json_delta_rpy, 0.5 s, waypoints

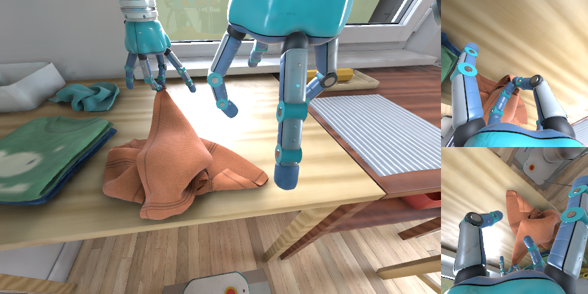R 311 -81 156, 9 0 -100, 15 99 1, 54, tips 0 -34 123, 96 0 108, 0 33 123, -97 0 108. L 541 79 89, 0 0 -100, 97 -25 0, 0, tips 0 4 120, 76 0 122, 0 -5 118, -78 0 121. Base. Head -8 45. Camera 158 -11 253, 70 -10 -71, -14 -99 0

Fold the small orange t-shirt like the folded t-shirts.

{"right": {"position": {"x": -14.6, "y": 45.9, "z": -22.7}, "rotation": {"roll": -0.2, "pitch": -2.8, "yaw": 3.7}, "grip": 0.44, "thumb": {"thumb_x": 0.0, "thumb_y": -0.7, "thumb_z": 0.3}, "index": {"index_x": 0.5, "index_y": 0.0, "index_z": 0.2}, "middle": {"middle_x": 0.0, "middle_y": 1.8, "middle_z": 0.6}, "ring": {"ring_x": 0.4, "ring_y": 0.0, "ring_z": 0.2}}, "left": {"position": {"x": -0.1, "y": -0.2, "z": 0.0}, "thumb": {"thumb_x": 0.0, "thumb_y": -22.5, "thumb_z": -19.9}, "index": {"index_x": 0.1, "index_y": 0.0, "index_z": -0.1}, "middle": {"middle_x": 0.0, "middle_y": 29.2, "middle_z": -28.0}, "ring": {"ring_x": 0.1, "ring_y": 0.0, "ring_z": 0.1}}, "head": {"pan": -0.1, "tilt": -0.1}}
